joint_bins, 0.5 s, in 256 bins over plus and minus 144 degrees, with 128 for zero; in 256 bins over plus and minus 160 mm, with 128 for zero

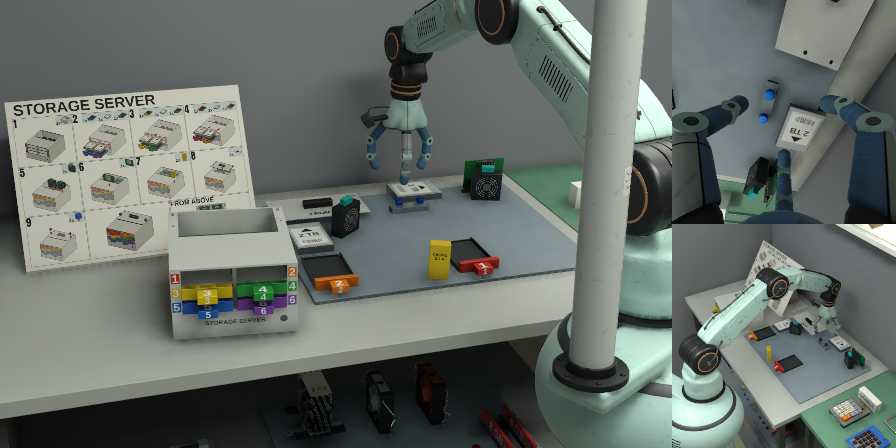R joints 16 54 60 2 61 20, 632 -178 93, 2 0 -100, 80 -60 1, 90, tips 0 -53 146, 46 26 146, -46 27 147. Torso joints 315. Base. Camera -543 1053 763, 67 -61 -43, -66 -75 2

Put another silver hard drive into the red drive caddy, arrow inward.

128 128 128 128 128 128 161 128 128 128 128 128 128 128 128 128 127 128 128 128
